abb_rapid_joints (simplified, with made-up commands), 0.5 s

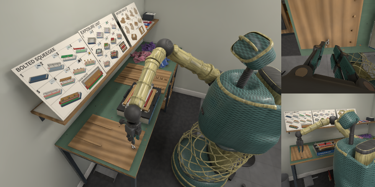R joints 123 -2 64 87 -53 -69 110, 668 262 125, 0 0 -100, -59 -81 1, 28. Torso joints 492. Camera 602 747 937, 5 -74 -68, -100 -8 2
MoveAbsJ [122.8,-2.3,63.9,86.6,-52.8,-69.4,110.0], v10, fine, tool0;
g_MoveTo 28.0;
Set_torso [492.2];

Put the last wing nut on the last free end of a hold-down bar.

MoveAbsJ [120.2,-3.3,61.7,87.6,-55.3,-65.4,111.4], v150, fine, tool0;
